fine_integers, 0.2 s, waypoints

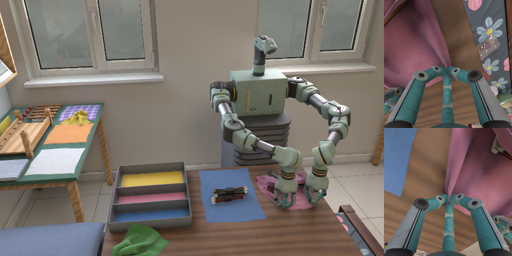R 622 -38 20, 0 1 -100, -2 100 1, 3, tips 0 -8 146, 7 7 145, -8 8 146. L 621 95 19, 0 -1 -100, -2 100 -1, 2, tips 0 7 146, 6 -6 145, -8 -6 146. Base. Camera 1656 -543 973, -88 10 -47, 12 99 -2
62162,-3820,2017,281,-31412,-148,295,0,-803,14636,689,672,14539,-754,767,14605,62065,9546,1923,-278,31397,-95,159,0,747,14596,633,-630,14514,-798,-600,14582,0,0,0

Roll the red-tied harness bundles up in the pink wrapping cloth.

62126,-3882,1496,264,-31438,-215,0,0,-118,14256,117,-4,14161,-68,50,14148,62135,9622,1391,-291,31395,-216,8,0,106,14275,47,-66,14138,-117,-20,14140,-5,-12,-1
